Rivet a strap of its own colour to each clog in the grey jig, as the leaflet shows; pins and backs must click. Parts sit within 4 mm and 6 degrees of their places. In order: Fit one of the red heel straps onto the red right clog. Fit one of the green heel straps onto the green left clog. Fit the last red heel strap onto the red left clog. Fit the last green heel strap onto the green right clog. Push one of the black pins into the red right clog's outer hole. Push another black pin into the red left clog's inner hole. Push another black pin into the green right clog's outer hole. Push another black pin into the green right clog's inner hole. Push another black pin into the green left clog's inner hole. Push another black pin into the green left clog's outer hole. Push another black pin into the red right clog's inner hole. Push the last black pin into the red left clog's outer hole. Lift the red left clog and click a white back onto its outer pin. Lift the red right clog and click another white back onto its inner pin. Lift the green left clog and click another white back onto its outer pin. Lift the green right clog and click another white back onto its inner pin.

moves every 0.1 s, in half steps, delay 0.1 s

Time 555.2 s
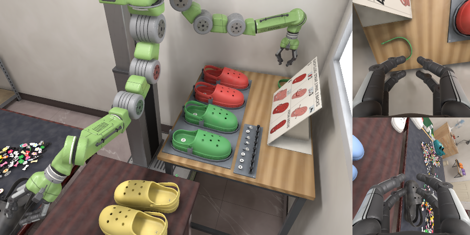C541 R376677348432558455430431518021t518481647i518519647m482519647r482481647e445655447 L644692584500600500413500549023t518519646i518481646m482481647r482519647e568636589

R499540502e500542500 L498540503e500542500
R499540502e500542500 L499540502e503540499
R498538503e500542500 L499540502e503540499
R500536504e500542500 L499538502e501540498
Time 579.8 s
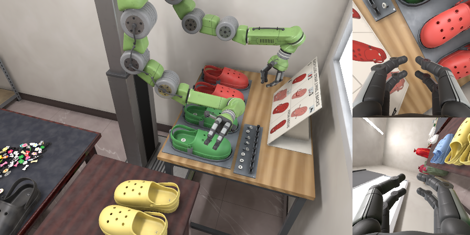C541 R525677419455492411470595507023t518481647i518520647m482520647r482480647e481659488 L606690533471596499438482576016t518516647i518484646m482484647r482516647e552629561

R565548544543482553500
R567548541541478554500
R569548537538474554500
R570548536536468553500
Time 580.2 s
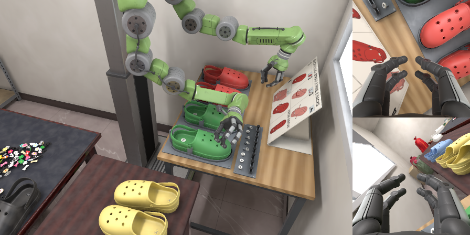C541 R540687428467505406433570527023t518480647i518520647m482520647r482480647e488656491 L606690533471596499438482576016t518516647i518484646m482484647r482516647e552629561

R572546532534464552500
R576546528531462550500
R580546525525458549500
R574542520521458544500
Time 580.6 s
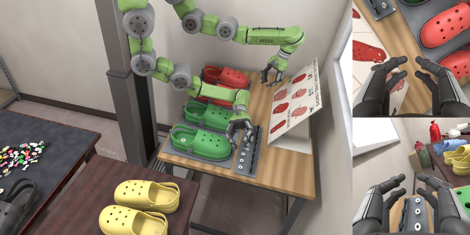C541 R556698435486519403407531519023t518480647i518520647m482520647r482480647e495654493 L606690533471596498438482576016t518516647i518484646m482484647r482516647e552629561

R564536514516462537500
R548524509511472525500
R529514505508480514500
R513506501506490506500
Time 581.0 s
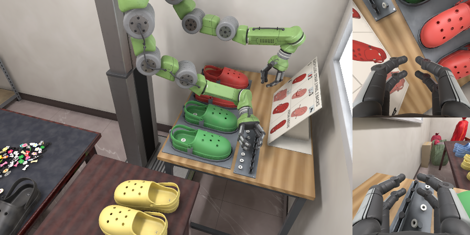C541 R571706439504529404400503496023t518480647i518520647m482520647r482480647e500651495 L606690533471596498438482576016t518516647i518484646m482484647r482516647e552629561

R503500499502496501500
hold
hold
hold
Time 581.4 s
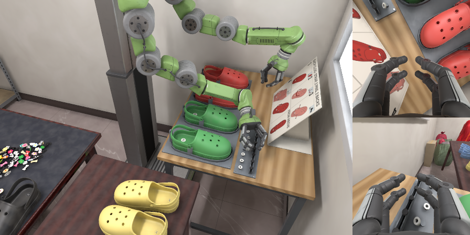C541 R573707439508531405400500492023t518480647i518520647m482520647r482480647e500651495 L606690533471596498438482576016t518516647i518484646m482484647r482516647e552629561

hold
hold
R496498500
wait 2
R498498499
hold
R498504499
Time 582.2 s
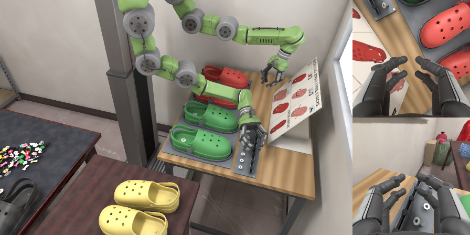C541 R573707439508531405400500492023t518480647i518520647m482520647r482480647e499651494 L606690533471596498438482576016t518516647i518484646m482484647r482516647e552629561

R498512499
R498518499e512508500
R501520498e512510500
R499522497e513510498 Le503500499
